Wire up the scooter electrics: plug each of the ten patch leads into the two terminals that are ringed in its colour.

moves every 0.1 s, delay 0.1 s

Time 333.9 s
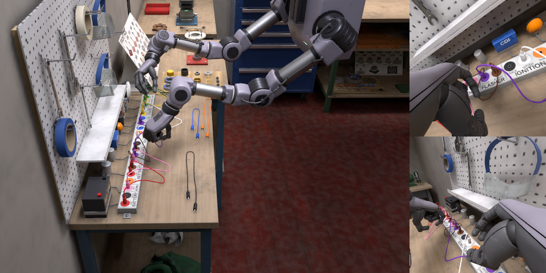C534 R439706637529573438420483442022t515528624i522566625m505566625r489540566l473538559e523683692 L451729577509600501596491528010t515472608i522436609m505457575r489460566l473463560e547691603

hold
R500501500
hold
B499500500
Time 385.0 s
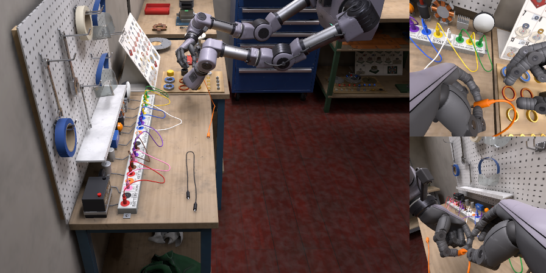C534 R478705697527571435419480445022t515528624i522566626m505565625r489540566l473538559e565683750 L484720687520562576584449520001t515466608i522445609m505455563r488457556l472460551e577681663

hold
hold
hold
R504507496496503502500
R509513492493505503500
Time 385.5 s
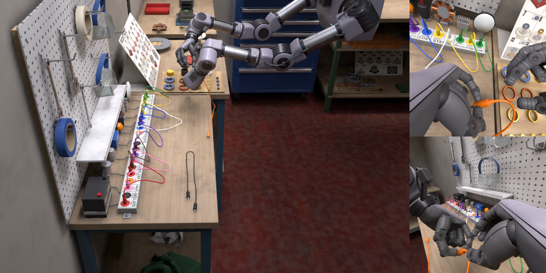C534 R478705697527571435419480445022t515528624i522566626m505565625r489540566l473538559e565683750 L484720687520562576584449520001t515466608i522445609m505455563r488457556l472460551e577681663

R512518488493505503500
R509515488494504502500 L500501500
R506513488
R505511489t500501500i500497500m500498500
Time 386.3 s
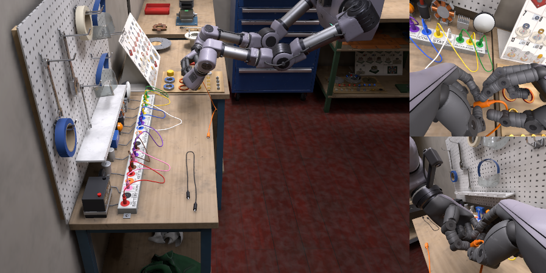C534 R483714690519565426417471453015t515532624i522561626m505562626r489540566l473538559e573693746 L484721687520562576584449520000t515466608i522445609m505455563r488457556l472460551e577681663

Rt500504500i499494500m500495500
Rt500504500i500495500m500496500
Rt500501500i500499500m500499500
Rt501510497i500494498m500495498r500500499l500500499
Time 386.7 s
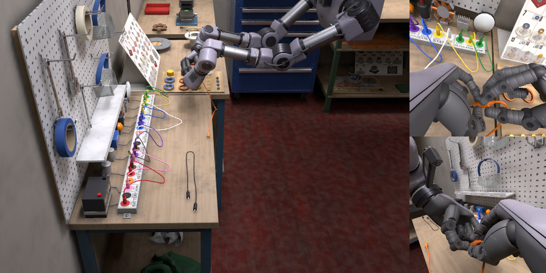C534 R483715689519565426417471453006t515535625i521555626m505557626r489540566l473538559e573693746 L484721687520562576584449520001t514466608i522445609m505455563r488457556l472460551e577681663

Rt502517494i499491496m500491496r500500497l500500497
Rt502522492i499488495m500489495
Rr500500497
Rr500500497l500500498
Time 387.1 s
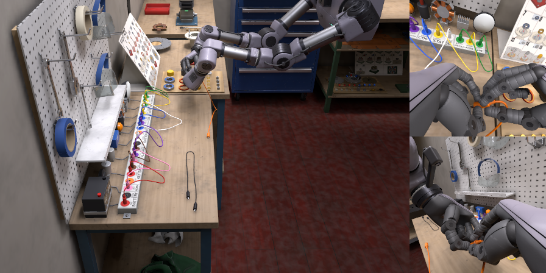C534 R483715689519565426417471453003t515536624i521554625m505556625r489540564l473538557e573693746 L484721687520562576584449520001t515466608i522445609m505455563r488457556l472460551e577681663

Rl500500498 L500500499t501497499i500504498
Rr500500497l500500498 Lt499500500i500501500
Rr500501497l500500498 L501501499t500501500i500499500
L501501498
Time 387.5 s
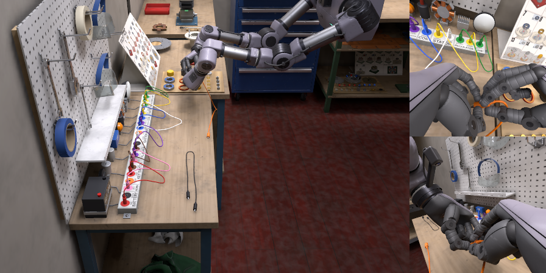C534 R483715689519565426417471453003t515537624i521553625m505556625r489540561l473538555e573693746 L484721686520562576584449520001t515466608i522445610m505455563r488457556l472460551e577681663

Rr500501497l500501498 L500501496t500501500i500499500
L499499492t500502500i500499500
L499497486499500501500t500505500i500495500m500500501
Rr500501499l500501498 L500497479498501502500i501492500m500501505r500502504l500501504
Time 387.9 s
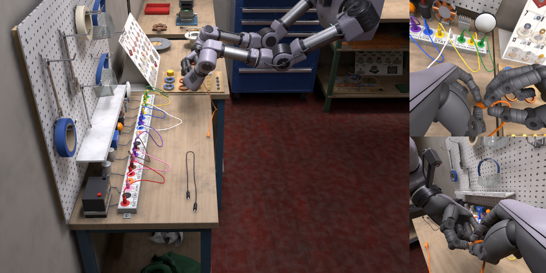C534 R483715689519565426417471453003t515537624i521553625m505556625r488541557l473539553e573693746 L484721685520562576584449520003t514468608i522444610m505455563r488457556l472460551e576681662

L503500470494502503500t501503500m500502507r500503506
L506505460489503505500m500502508r500503507l500501504
L509509451484505508500t501500501m500500506r500501506l500501504
L511513445481506509500m500499504r500500504l500501504
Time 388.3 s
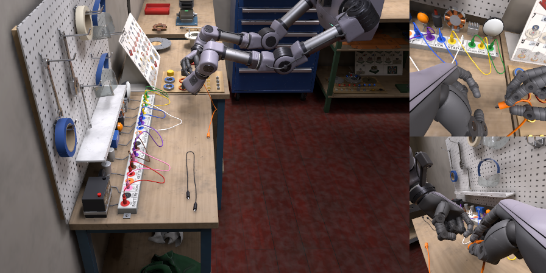C534 R483715689519565426417471453003t515537624i521553625m505556625r488542556l472539551e573693746 L485722670518571568587457522010t515472608i522436610m505457571r489460562l473461555e579685656

L514515440478507510500
L515515441477507510500r500500501l500501502
L516516440476507510500m500500501r500500501
L516515442477507509500
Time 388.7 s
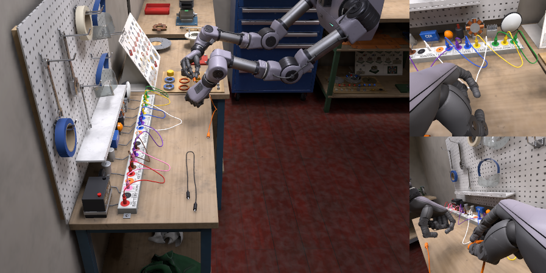C534 R483715689519565426417471453003t515537624i521553625m505556625r488542556l472539551e573693746 L489727648513589544594475524011t516472609i522436610m505456573r489460565l473462559e584692651

L516514445478507508500
L516513447478506507500
L514511457481505506500
L510508469487504504500
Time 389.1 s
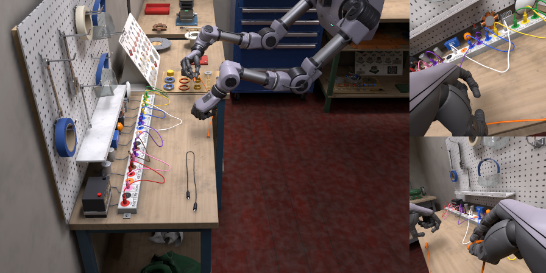C534 R483715689519565426417471453003t515537624i521553625m505556625r488542556l472539551e573693746 L495734623504599513598494520010t516472609i522436610m505456574r489460566l473463559e593700644

L506505482492503502500
L502502492
L500501499499500501500
hold
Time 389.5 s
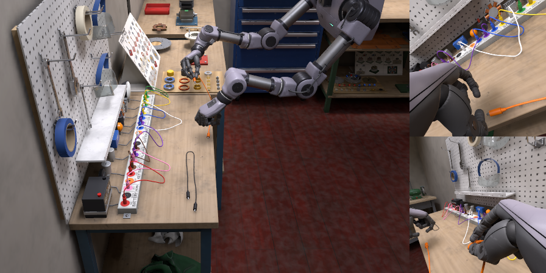C534 R483715689519565426417471453003t515537624i521553625m505556625r488542556l472539551e573693746 L498736614500600500599500516010t516472609i522436610m505456574r489460566l473463559e597703641

hold
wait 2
R500500499
hold
hold
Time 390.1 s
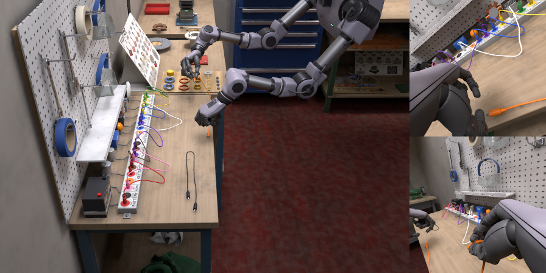C534 R483715689519565426417471453003t515537624i521553625m505556625r488542556l472539551e573693746 L498736614499600500599501516010t516472609i522436610m505456574r489460566l473463559e598703641

hold
L500511500500501499500
L500522500
L500528500500501500500
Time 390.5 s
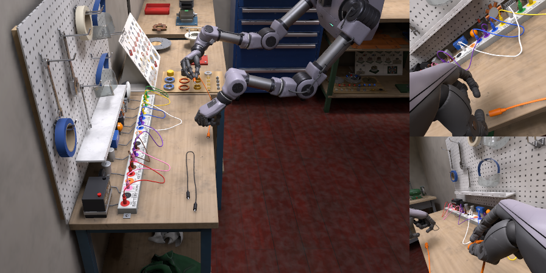C534 R483715689519565426417471453003t515537624i521553625m505556625r488542556l472539551e573692746 L498737614500600500599500516010t516472609i522436610m505456574r489460566l473463559e598703641

L500526500500501500500
L500522500500501500500
L500516500
L501510500
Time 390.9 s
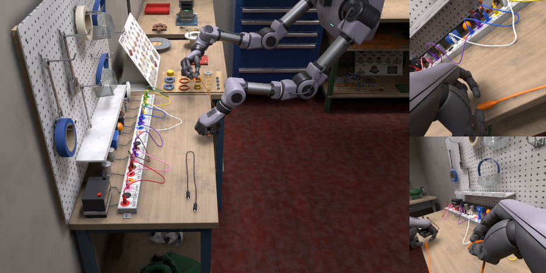C534 R483715689519565426417471453003t515537624i521553625m505556625r488542556l472539551e573693746 L498748614500600500599500514010t516472609i522436610m505456574r489460566l473463559e598703641

L500506500
hold
L500501500
hold
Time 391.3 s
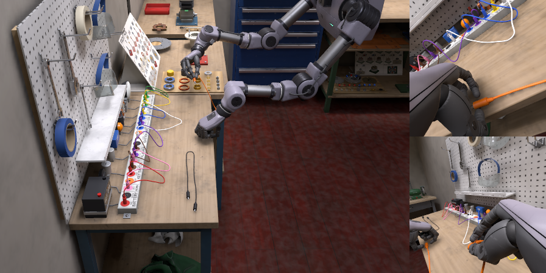C534 R483715689519565426417471453003t515537624i521553625m505556625r488542556l472539551e573692746 L498751614500600500599500514010t516472609i522436610m505456574r489460566l473463559e598703641

Lt500499500
Lt500498500i500502500
L500501500t500495500i500505500
L500501499
Li500505500
Lt500498500i500505500
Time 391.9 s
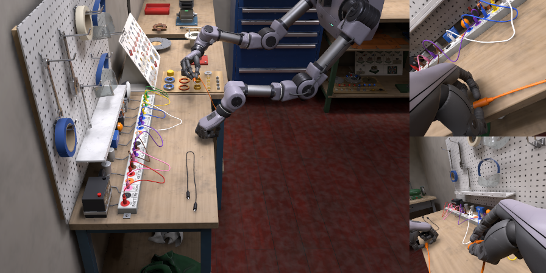C534 R483715689519565426417471453003t515537624i521553625m505556625r488542556l472539551e573692746 L498751614500600500599500514005t516468608i522440610m505456574r489460566l473463559e598703641

Lt500498500i500505500
Lt500502500i500501500
Lt500499498i500502498m500500499r500500499l500500499
L501500500t501496497i500504497m500500497r500500497l500500497
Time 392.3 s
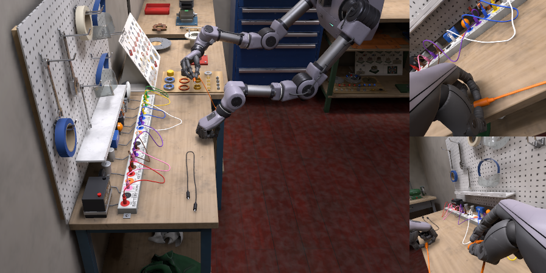C534 R483715689519565426417471453003t515537624i521553625m505556625r488542556l472539551e573692746 L498751614500600500599500514002t516467609i522443610m505456574r489460566l473463559e598703641

L500496500t501494497i500505497
L500491500t501493498i500506498m500500497r500500497
L499486500m500500497r500500497l500500498
L500485500m500500497l500500498
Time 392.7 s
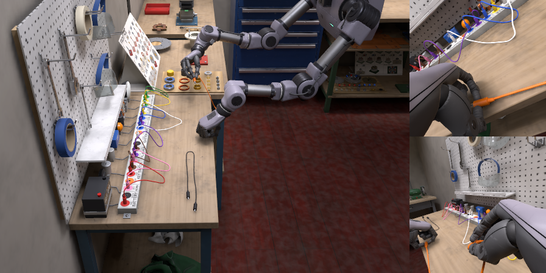C534 R483715689519565426417471453003t515537624i521553625m505556625r488542556l472539551e573693746 L498749614500600500599500514001t516466607i522444609m505456571r489460563l473463557e599703641

L500487500m500500497r500500497l500500498
L500491500i500506497m500500497r500500497l500500498
L500496500
Lm500500497r500499497l500499498
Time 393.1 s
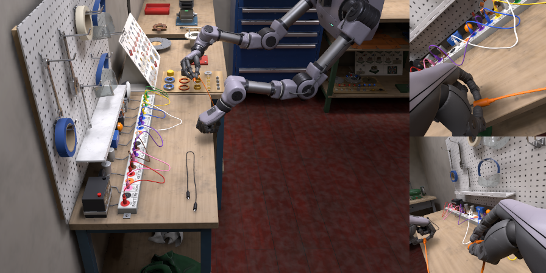C534 R483715689519565426417471453003t515537624i521553625m505556625r488542556l472539551e573692746 L498744614500600500599500514001t515466608i522444609m505456567r489460560l473463554e598703641

hold
hold
R500493509505503499500 L500484496505497498500m500499498r500499499l500499499
R500484520510507498500 L500468492511494495500
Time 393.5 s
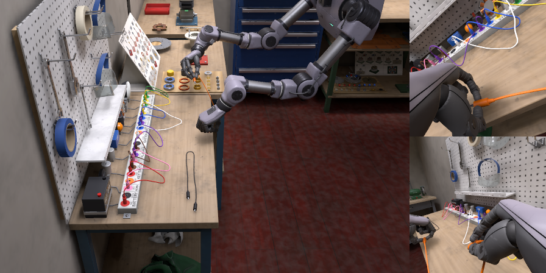C534 R483715689519565426417471453003t515537624i521553625m505556625r488542556l472539551e573692746 L498744614500600500599500514001t515466608i522444609m505456565r488459557l473462552e598703641

R500477529515510497500 L500451487517490493500
R500475533517512496500 L501445485520488491500
R500476534518512496500 L501442485522487491500r500499500l500499499
R500479530516511496500 L501447486521488491500
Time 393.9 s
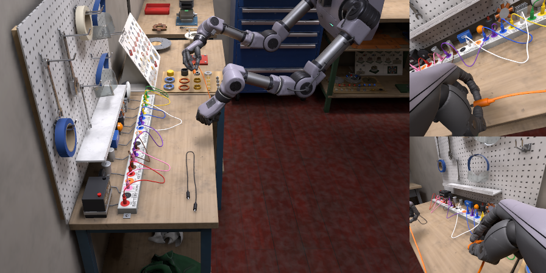C534 R483706702512578439409484462003t515537624i521553625m505556625r488542556l472539551e576695745 L499724610509596525595485527001t515466608i522444609m505455563r488458556l472461552e590693629

R499484522512507497500 L501460490516491493500
R500490515508505498500 L501473493511494495500
R500496508505502499500 L501488497
L501497499502499499500
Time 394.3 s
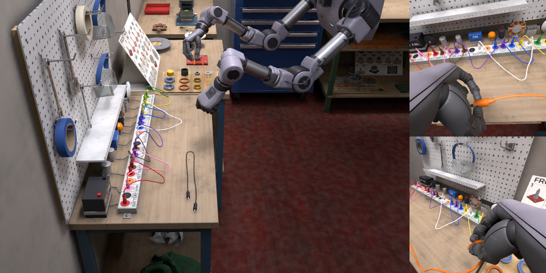C534 R483701710510586450405493469003t515537624i521553625m505556625r488542556l472539551e575694744 L499709607512589544590471533001t515466608i522444609m505455563r488457556l472460551e586686623

hold
hold
hold
B501502500
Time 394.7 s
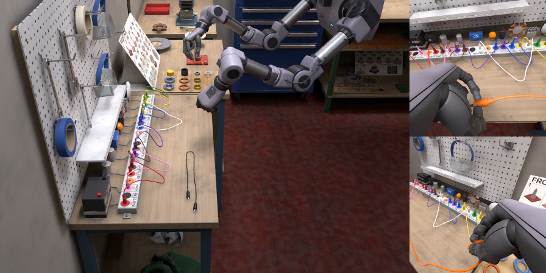C534 R483701711510587451405494469003t515537624i521553625m505556625r488542556l472539551e575693744 L499709607513588546589470533001t515466608i522444609m505455563r488457556l472460551e586685622

B503507500
B505513501
L499499498 B507519501
B509525501
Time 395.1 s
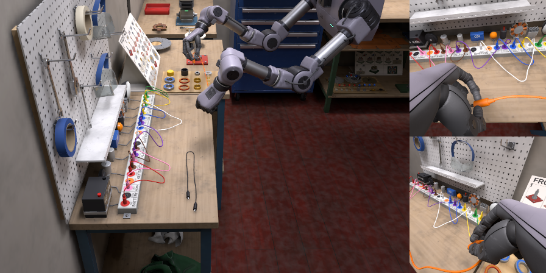C534 R482701707510587451405494469003t515537624i521553625m505556625r488542556l472539551e574693739 L498709603513588546589470533001t515466608i522444609m505455563r488457556l472460551e585685617

B512531501
B514537502
B516542502
B518547502
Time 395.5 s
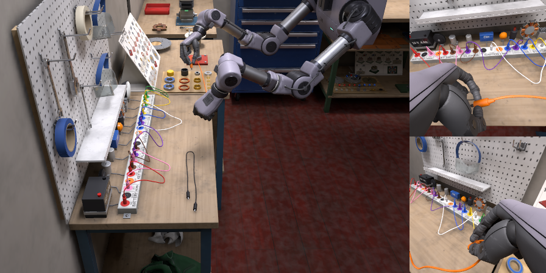C534 R479701695510587451405494468003t515537624i521553625m505556625r488542556l472539551e571693728 L496709591513588546589470533001t515466608i522444609m505455563r488457556l472460551e583685607

B520551502
B522556502
B523559503
B524564503
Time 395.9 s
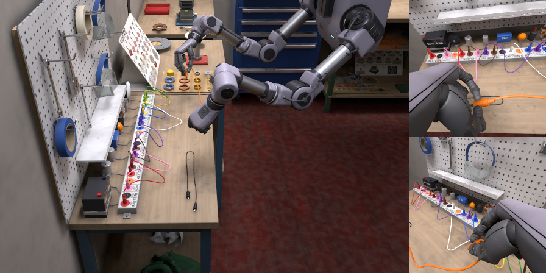C534 R473701669511587451406494468003t515537624i521553625m505556625r488542556l472539551e564693699 L491709565512588546589470534001t515466608i522444609m505455563r488457556l472460551e577685578

B525566503
L500499499 B525567503
B526570503
B527572503
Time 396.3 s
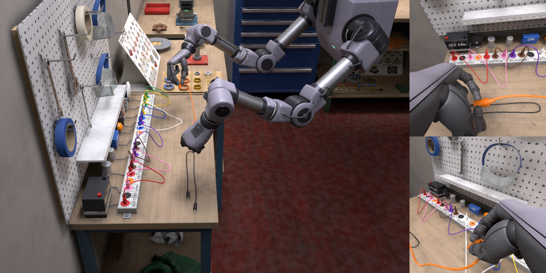C534 R467701643511587451406494467003t515537624i521553625m505556625r488542556l472539551e559693677 L486709539512588546589470535001t515466608i522444609m505455563r488457556l472460551e572685556

B528571503
B528571503
B527572503
B527571503
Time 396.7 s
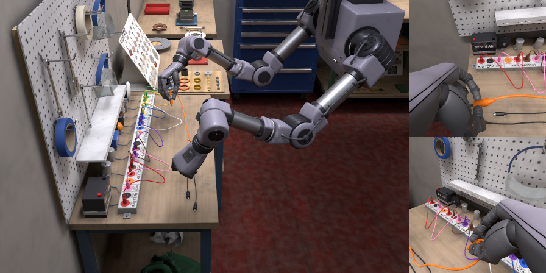C534 R459701606511587452406493466003t515537624i521553625m505556625r488542556l472539551e550693638 L479709503511588546588470536001t515466608i522444609m505455563r488457556l472460551e565685517

R501500500 B526570503
B526568503
B525565503
B524562503
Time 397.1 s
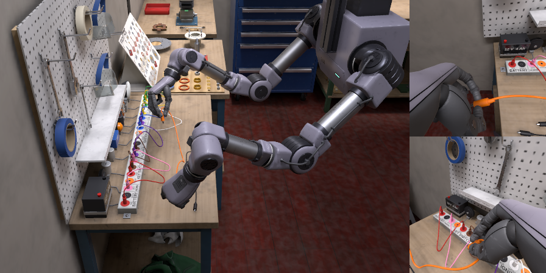C534 R453701574512587452406493465003t515537624i521553625m505556625r488542556l472539551e543693607 L474708471511588546588470536001t515466608i522444609m505455563r488457556l472460551e559685487

B522559503
B520554503
B519550502
B518545502
